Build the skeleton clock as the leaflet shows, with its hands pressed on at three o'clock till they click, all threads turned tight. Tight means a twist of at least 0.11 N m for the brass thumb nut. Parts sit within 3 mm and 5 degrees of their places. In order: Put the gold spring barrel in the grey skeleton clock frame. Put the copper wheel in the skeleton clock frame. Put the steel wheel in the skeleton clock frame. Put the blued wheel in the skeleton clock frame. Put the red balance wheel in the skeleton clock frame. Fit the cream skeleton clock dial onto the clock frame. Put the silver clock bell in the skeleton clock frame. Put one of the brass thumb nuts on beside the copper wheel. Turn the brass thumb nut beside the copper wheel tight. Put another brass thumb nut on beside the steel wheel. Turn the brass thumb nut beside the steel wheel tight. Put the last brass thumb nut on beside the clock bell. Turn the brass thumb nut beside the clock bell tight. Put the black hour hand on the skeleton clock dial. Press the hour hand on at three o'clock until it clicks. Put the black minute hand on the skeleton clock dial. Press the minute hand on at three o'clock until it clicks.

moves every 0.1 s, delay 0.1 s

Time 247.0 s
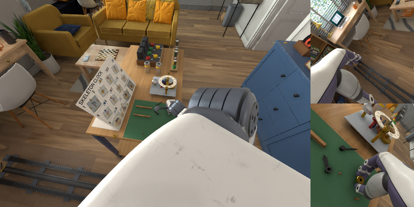C555 R524680357500600500498500600014t515532624i524561626m506561625r490540565l479540558e575623267 L381563276500600500578500438096t515512623i521394624m504394625r487393622l472396602e376544186 E448555

R500498500m499494498r500500497l501501498
R500497500r500500497l501501498
R500494500
R500491500r500500497l500500498
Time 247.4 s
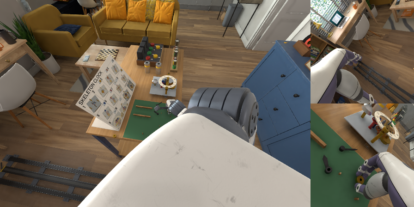C555 R524679357500600500498500600013t515533624i524560626m506560626r490540561l479540555e576623267 L381563276500600500578500438096t515512623i521394624m504394625r487393622l472396602e376544186 E448555

R500488500
R500486500r500501497l500500498
R500485500
R500485500
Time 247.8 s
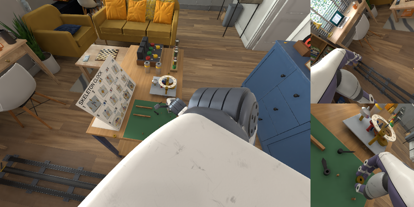C555 R524675357500600500498500600013t515532624i524560626m506560626r491540558l479540553e576623267 L381563276500600500578500438096t515512623i521394624m504394625r487393622l472396602e376544186 E448555

R500491500r499501499l500501499
R500496500
hold
Rr500502499
